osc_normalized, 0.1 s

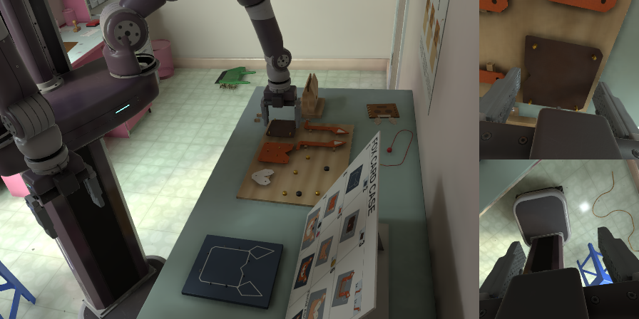R 287 -168 221, 0 0 -100, 0 -100 0, 94. L 249 550 41, 0 0 -100, -91 -41 -1, 94. Base. Camera 962 -363 746, -58 57 -59, 75 65 -11

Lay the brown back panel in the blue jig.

[0.000, 0.000, 0.000, 0.000, 0.000, 0.000, -1.00, -0.002, -0.001, -0.020, 0.000, 0.000, 0.000, -1.00, 0.000, 0.000, 0.000]
